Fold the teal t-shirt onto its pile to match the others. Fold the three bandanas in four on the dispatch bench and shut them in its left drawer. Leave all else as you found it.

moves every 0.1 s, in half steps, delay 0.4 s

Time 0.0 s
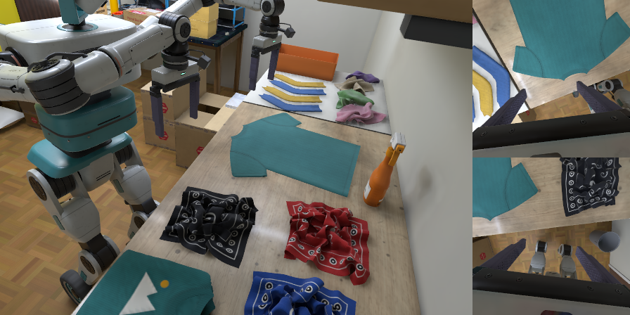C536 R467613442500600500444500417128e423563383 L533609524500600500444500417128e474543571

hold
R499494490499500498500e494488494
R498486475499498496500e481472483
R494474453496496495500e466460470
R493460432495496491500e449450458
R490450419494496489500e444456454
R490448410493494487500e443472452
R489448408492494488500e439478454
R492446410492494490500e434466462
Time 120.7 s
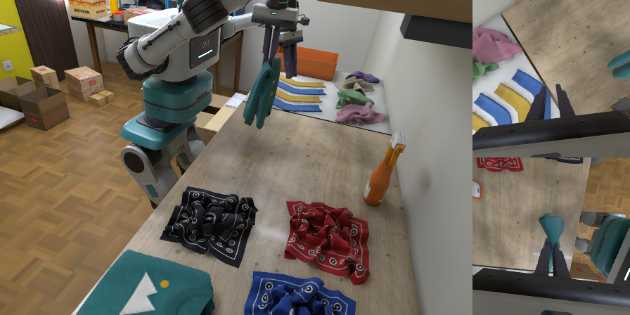C536 R531581492500600500407500536008e485533436 L566610552522595480432500427024e538571635

hold
hold
hold
hold
hold
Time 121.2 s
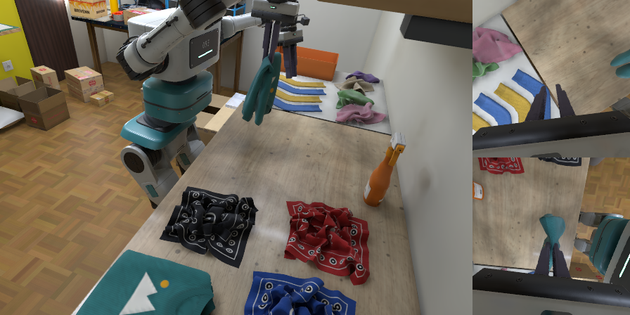C536 R531578491500600500407500536008e484532437 L565610552522595480432500427024e538571635

hold
hold
hold
hold
hold
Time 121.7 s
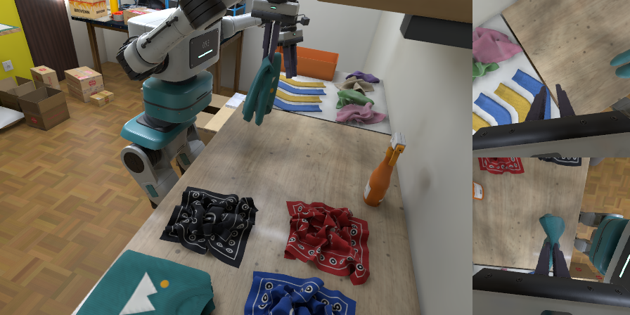C536 R531578491500600500407500536008e484532437 L566610552522595480432500427024e538571635

hold
hold
hold
hold
hold
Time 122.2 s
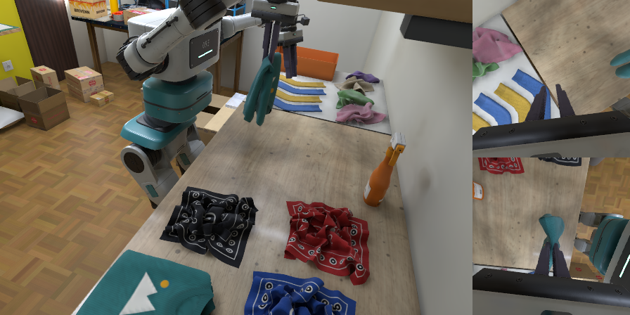C536 R531578491500600500407500536008e484532437 L566610552522595480432500427024e538571635

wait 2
B500500499
B498500493
B494500481
R497498499 L499498498 B490500467
L499498496 B487501454
B484501444
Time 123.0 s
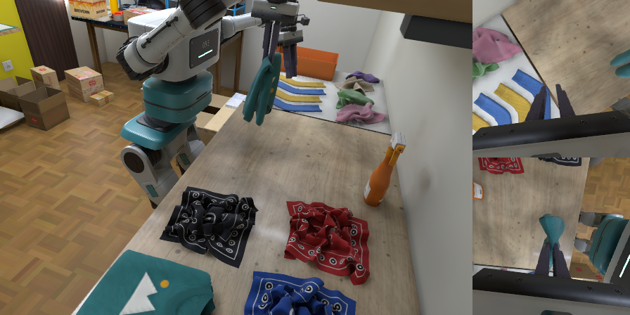C536 R531578491500600500407500536008e484532437 L566610552522595480432500427024e538571635

B481501436
B479501430
R497500499 B479501426
B479502426
B479502428
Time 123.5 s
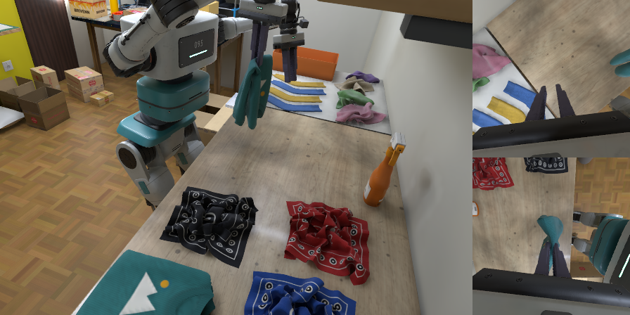C536 R517578481500600500414500550008e458532435 L561610535518595476421500439024e549571620

L500500500 B480501433
B482501440
B485501449
R503500501 B489501460
B493500474
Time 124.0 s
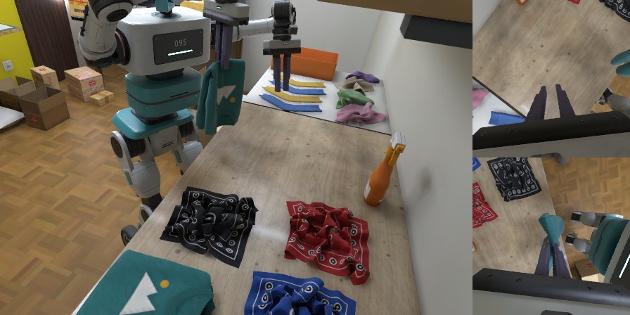C536 R493578470500600500429500570008e428532439 L549610511512595473408500460024e557571599

L503500501 B497500488
R503500501 L503500503 B499500494
B500500490
B500500480
L497500497 B500500469
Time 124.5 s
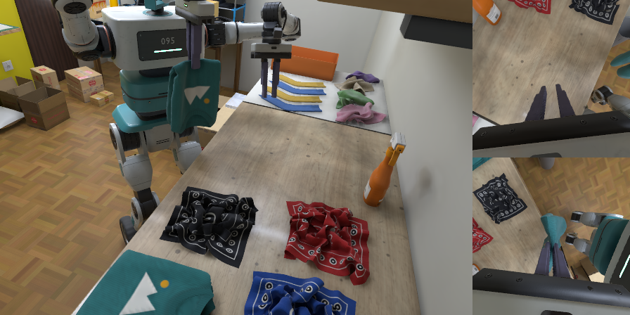C536 R475578466500600500442500582008e405532448 L537610497507595471403500477024e561571582

B500500459
R497500499 B500500451
B500500444
B500500437
B500500431
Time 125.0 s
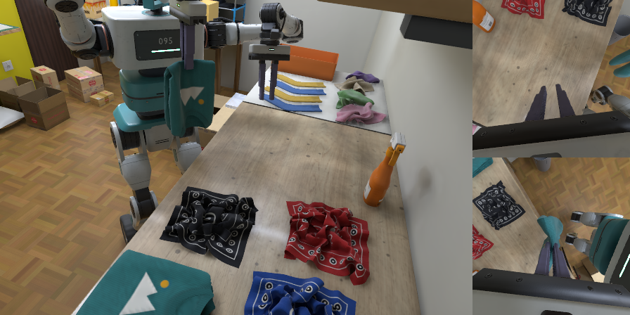C536 R470578464500600500448500585008e399532449 L534610491505595470401500483024e563571574

B500500427
L497500499 B500500424
B500500421
B500500420
B500500420
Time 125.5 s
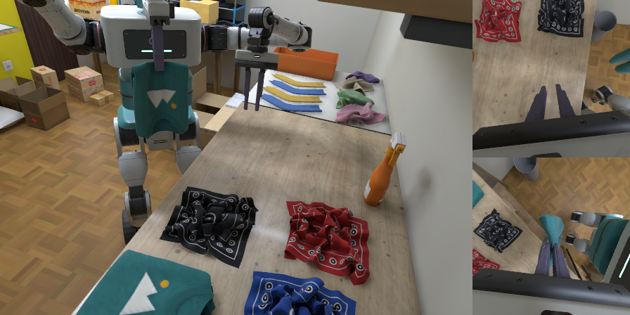C536 R450578456500600500468500595007e378532458 L518610468498595470400500505024e565571543

B500500422
B500500425
B500500429
B500500433
B500500439
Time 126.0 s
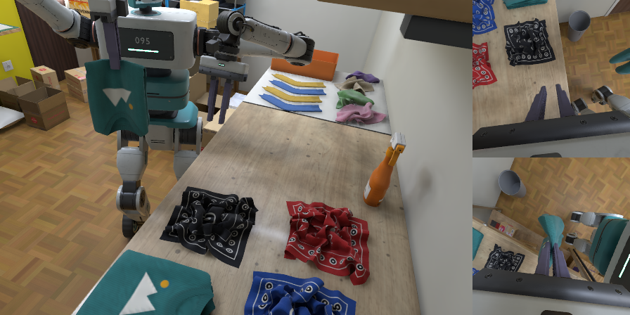C536 R422578454500600500497500600007e353532476 L490610445490595472406500535024e557571502

B500500447
L503500501 B500500456
B500500464
B500500473
L502500499 B500500483
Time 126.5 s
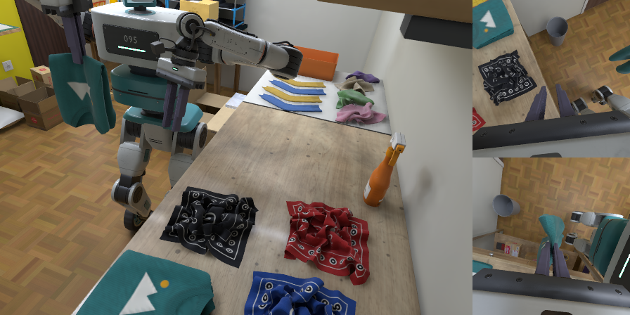C536 R397578459500600500523500597007e337532498 L461610432483595476419500558024e540571470

R502498499 B501500493
B506500499
B515500500
R499502496 B527500500
B539500500
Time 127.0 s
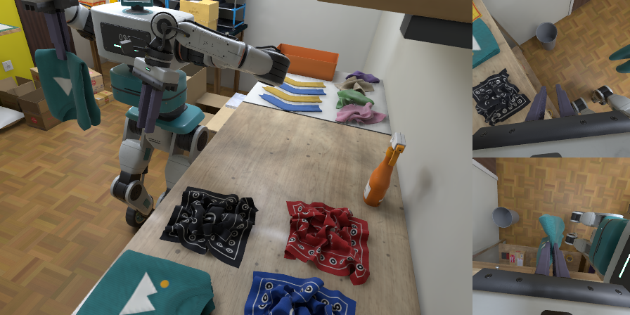C536 R385578463500600500536500593007e331532510 L446610429480595478427500568024e530571456

B549500499
B556500499
B561500499
L500500500 B564500499
B564500499
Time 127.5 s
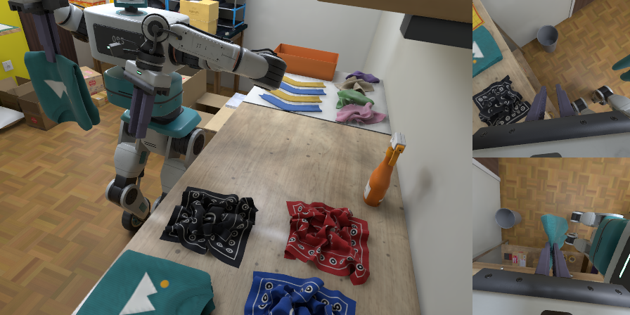C536 R382578453500600499535501593007e327532500 L442610419480595478427500568024e526571447

B562500499
B558500499
B552500499
B544500499
B534500499
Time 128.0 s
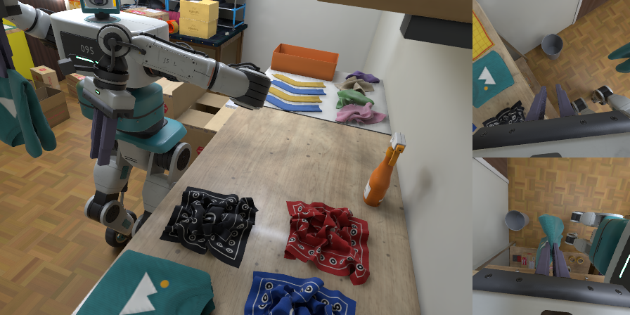C536 R368578422500600500536500593007e314532470 L428610388480595478427500568024e512571416

B523500500
B511500500
B502500503
B500500509
B502500518
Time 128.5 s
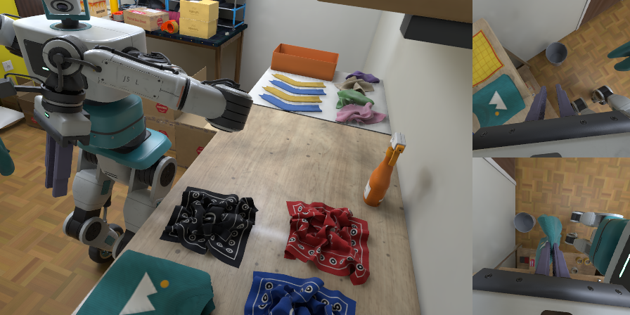C536 R357578398500600500536500593007e303532446 L417610363480595478427500569024e501571391

B504500527
R501500497 L501502497500498500500 B505500536
L503500501 B506500543
L503500501 B507500550
B508500557
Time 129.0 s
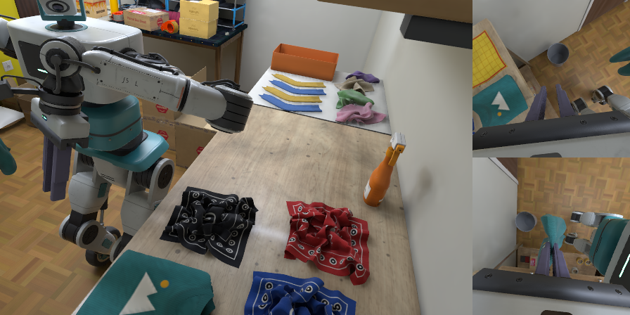C536 R358578395500600500534500594007e303532440 L419610361480595477425500567024e502571391

B508500563
R502500499 B509501569
B510501573
L502500499 B510501576
B510501579
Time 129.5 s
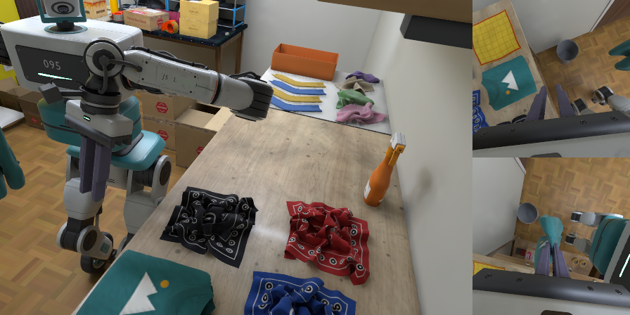C536 R373578386500600500517500599007e310532421 L439610364485595474415500552024e515571407

L501500502 B510501581
B510500582
B511500582
B511501580
B510501578
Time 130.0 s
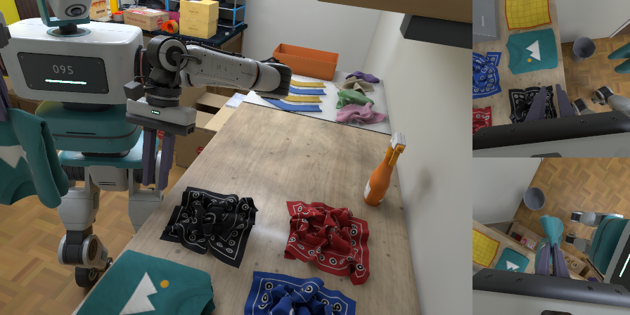C536 R402578377500600500486500599007e335532389 L472610376493595471403500523024e532571445

B509501576
B509501572
B509500567
B508500562
B507500556
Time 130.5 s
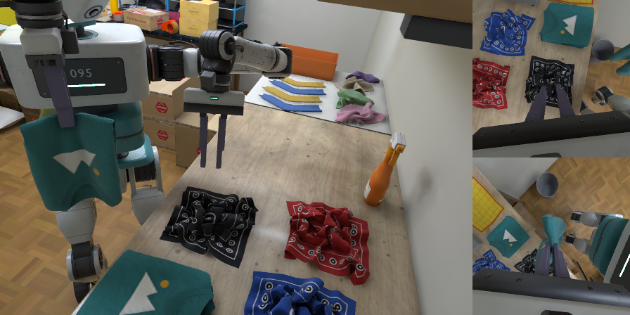C536 R429578377500600500459500591007e357532372 L496610396501595470400500496024e535571475

B507501548
B506500541
L499500498 B504500533
R497500499 B503500525
B502500517
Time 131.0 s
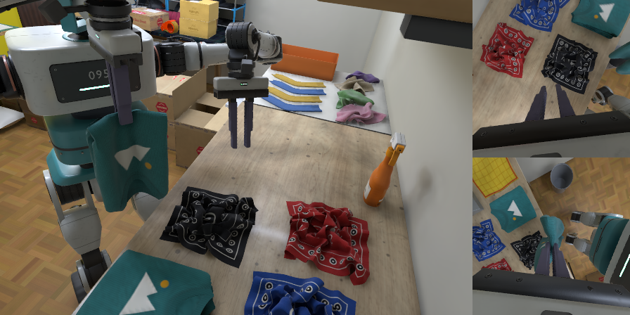C536 R452578384500600500438500578007e384532361 L513610418509595471404500471024e531571505

L499500498 B501500508
hold
hold
hold
hold
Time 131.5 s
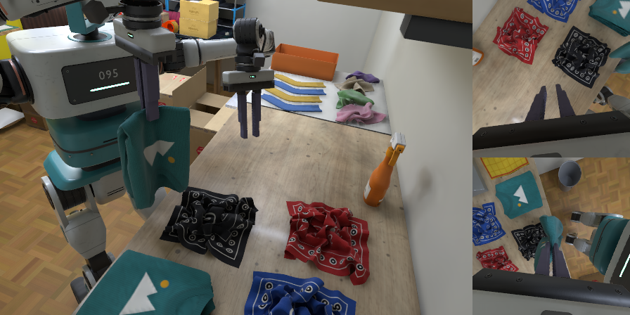C536 R463578389500600500429500571007e397532358 L519610430512595472408500460024e527571518

hold
hold
hold
hold
hold
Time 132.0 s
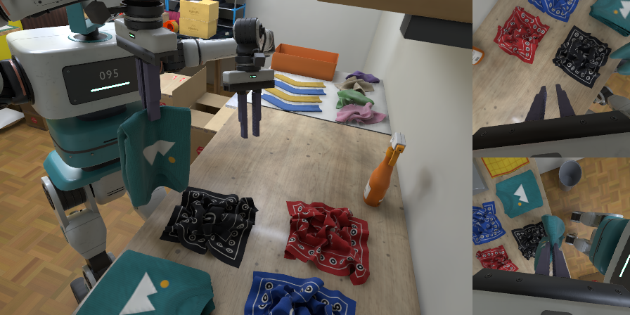C536 R463578389500600500429500570007e398532358 L519610430512595473408500460024e527571518

hold
hold
hold
hold
hold
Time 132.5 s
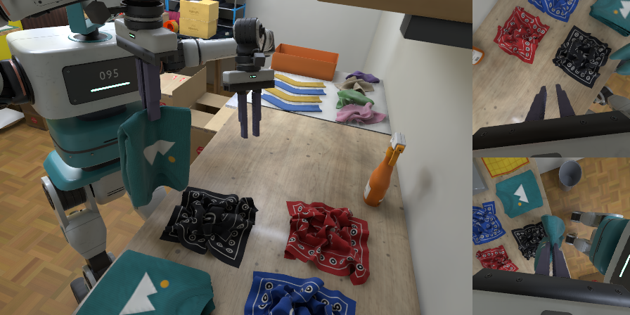C536 R463578389500600500429500570007e398532358 L519610430512595473408500460024e527571518

hold
hold
hold
hold
hold
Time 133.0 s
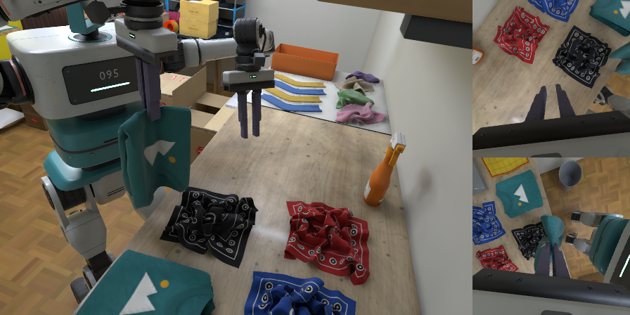C536 R463578389500600500429500570007e398532358 L519610430512595473408500460024e527571518

hold
hold
R503500490499498498500 L499500498
R506500481499494498500 L499500496497502499500
R508500470497492497500 L495500493496502499500
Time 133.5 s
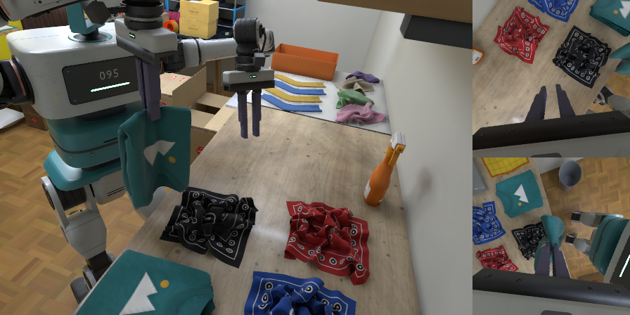C536 R463578389500600500429500570007e398532358 L519610430512595473408500460024e527571518

R512500462496490495500 L495500493493504498500
R514500450495486493500 L494500489493504498500
R519502440495484493500 L493500487493504498500
R522502435495484491500 L493500486490506497500
R521502433495482491500 L493500487490506497500
R521500433495482491500 L492500488490506497500
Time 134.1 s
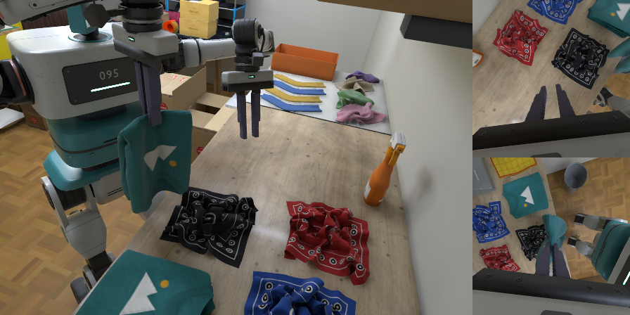C536 R465578383503600498425503566007e397533356 L518610429513594469408500461024e527571519

R521500433493482492500 L493500486490506497500
R521502433493482492500 L493500486490506497500
R521502433495482491500 L493500487490506497500
R521500433494482489500 L493500487490506497500
R522500435492482490500 L491500486490506497500
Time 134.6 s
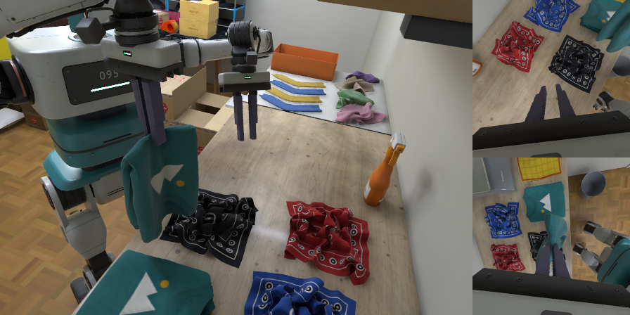C536 R470578365511599495416512553007e395538352 L516610425513591461406499466024e526572520

R525504438493484492500 L491500486490504497500
R528506439495486491500 L493500487491504499500
R534510439494492489500 L493500486491506499500
R537512442493498487500 L491500486490506497500
R540516446493500487500e508510499 L492500488490506497500
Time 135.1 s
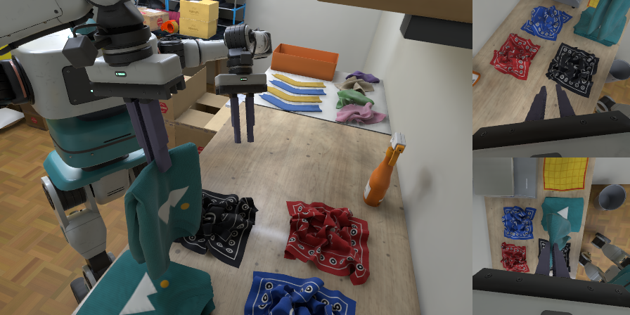C536 R476579347520598492410521537007e393542348 L514610422514587453404500472024e525573523

R540518446496500489500 L493500487490506497500
R538520451496500489500 L493500487490506497500
R534524458496500489500 L493500487491504499500
R524526471497500491500 L492500490493504498500
R515526482497500492500 L493500492493504498500
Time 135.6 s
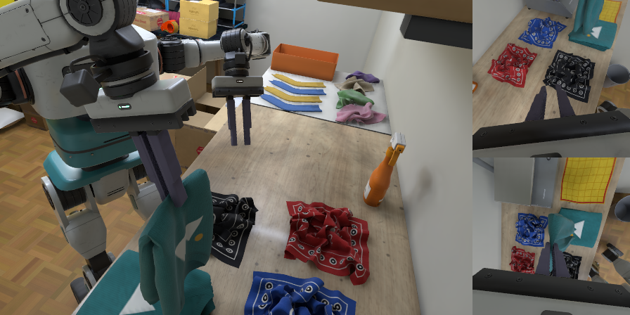C536 R485582331530595489410532530007e396546347 L512610418513582445403500476024e525575525

R509524490 L495500493
R506520498 L499500496497502499500
R500512500499500498500
hold
hold
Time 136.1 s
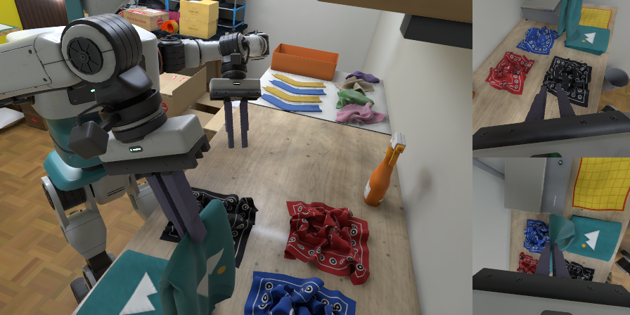C536 R493589321538592487413540529007e398551346 L510610415512577438402500481024e524576527

L500500500
hold
hold
hold
hold
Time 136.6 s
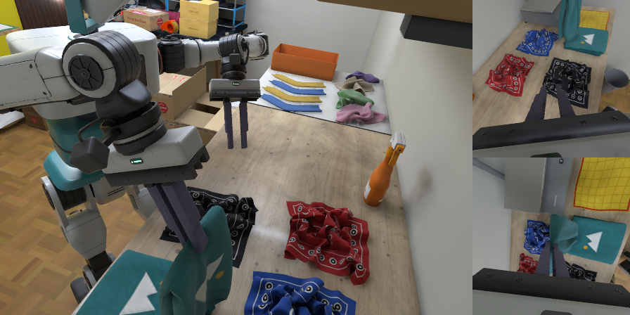C536 R493592321539591487413541528007e397553345 L510610414512577437402500482024e524576527

hold
hold
hold
hold
hold
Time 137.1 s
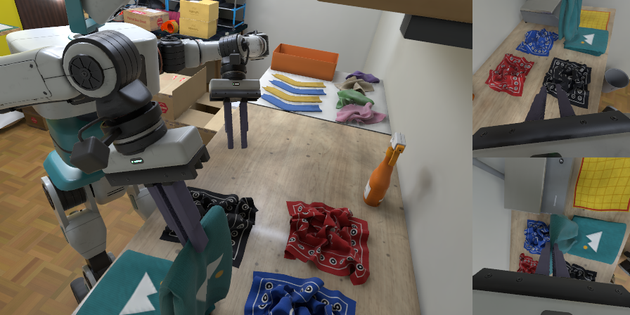C536 R493592321539591487413541528007e397553345 L510610414512577437402500482024e524576527

hold
hold
hold
hold
hold
